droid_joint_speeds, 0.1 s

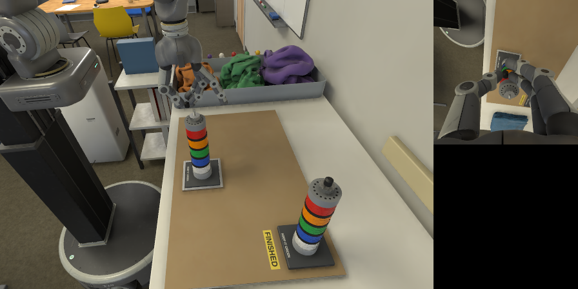R joints 12 15 -11 120 -10 53 -45, 476 -161 268, 0 0 -100, 99 10 0, 10, tips 0 -18 176, 30 7 176, 0 15 179, -30 100 174. Torso joints 844. Base. Camera 520 -766 626, 4 75 -67, 99 -10 -5

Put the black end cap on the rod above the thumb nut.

[0.21, 0.03, 0.03, -0.36, -0.18, 0.39, -0.87, 1.00, 0.000, 0.000, 0.000, 0.000, 0.000, 0.000, 0.000, 0.000, 0.000, 0.000, 0.000, 0.000, -0.001, 0.000, 0.000, 0.00]
